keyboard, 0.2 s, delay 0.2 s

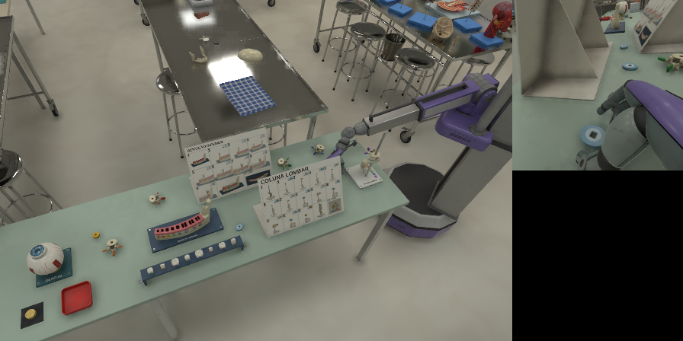R 478 1365 1143, 21 72 -66, -96 2 -27, 36, tips 15 10 122, 15 85 122, 6 36 87, -8 31 78, -18 32 70. Base. Camera 1390, 2 76 65, 100 -3 0

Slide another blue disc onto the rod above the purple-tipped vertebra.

> f2
